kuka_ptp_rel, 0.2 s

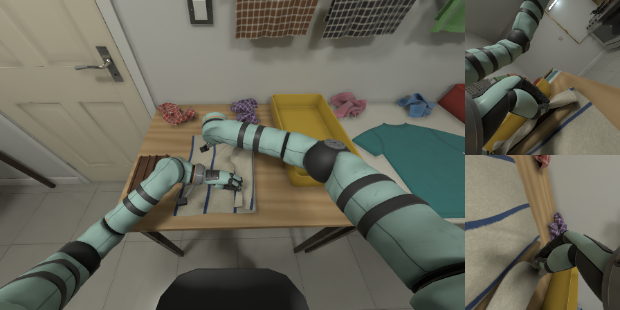R joints 80 13 -71 64 63 -108 89, 602 -17 51, 0 -47 -88, 100 7 -4, 0, tips 12 40 102, 16 45 105, 4 44 105. L joints 30 28 -31 104 109 -65 -39, 404 -11 51, 0 -57 -82, 0 82 -57, 0, tips 11 -38 102, 17 -47 105, 3 -46 103. Torso joints 225. Base. Head 0 43. Camera 152 1 542, 62 0 -78, 0 -100 0

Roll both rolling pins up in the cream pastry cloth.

R: PTP_REL {A1 0.07, A2 -1.50, A3 -0.38, A4 -2.09, A5 -0.77, A6 1.15, A7 -0.40}
R: GRIP(0.3)
L: PTP_REL {A1 -0.80, A2 0.25, A3 0.40, A4 -0.78, A5 1.07, A6 -0.41, A7 -1.77}
